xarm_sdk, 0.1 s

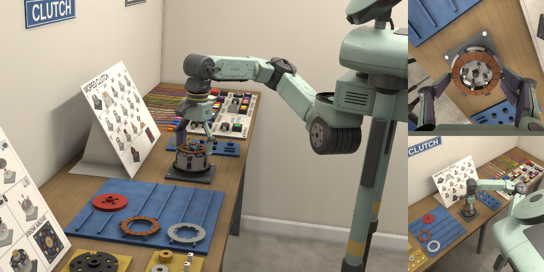R 616 90 903, 0 0 -100, 97 -23 0, 100. Base. Camera -13 1371 1426, 40 -86 -32, -89 -44 6
arm.set_servo_cartesian([616.0, 90.3, 902.9, -179.8, -0.1, 76.8])
arm.set_gripper_position(710)
base.move(0.0, 0.0, 0.0)

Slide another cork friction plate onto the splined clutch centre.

arm.set_servo_cartesian([616.1, 90.9, 893.9, -179.8, -0.6, 76.8])
arm.set_gripper_position(697)
base.move(-0.2, -0.1, 0.0)
